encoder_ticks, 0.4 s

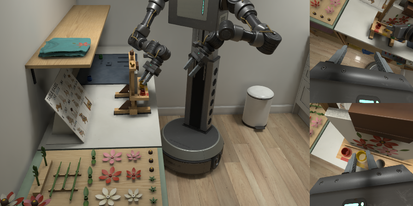R joints 42 8 -65 91 -21 -98 -79, 585 -52 949, 64 -25 -73, -35 -94 2, 28. L joints 58 51 -55 120 -68 -23 -80, 537 221 1074, 46 -43 -78, -67 -74 1, 82. Torso joints 870. Base. Camera 1839 905 1734, -71 -49 -51, -57 82 1
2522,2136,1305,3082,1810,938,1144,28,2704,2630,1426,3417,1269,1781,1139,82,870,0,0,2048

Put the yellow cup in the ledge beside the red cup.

2524,2136,1299,3071,1812,950,1149,24,2703,2631,1427,3416,1270,1782,1137,82,870,0,0,2048
